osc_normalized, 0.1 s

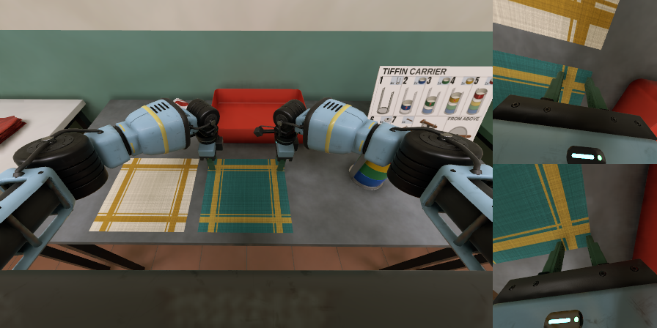R 592 -120 21, 0 0 -100, 100 0 0, 42. L 595 123 22, 1 1 -100, 100 -1 1, 41. Base. Head 0 52. Camera 160 0 562, 62 0 -79, 0 -100 0

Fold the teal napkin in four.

[0.000, -0.001, -0.018, 0.000, 0.000, 0.000, 0.24, 0.001, -0.002, -0.018, 0.000, 0.000, 0.000, 0.26, 0.000, 0.000, 0.000, 0.000, 0.000]
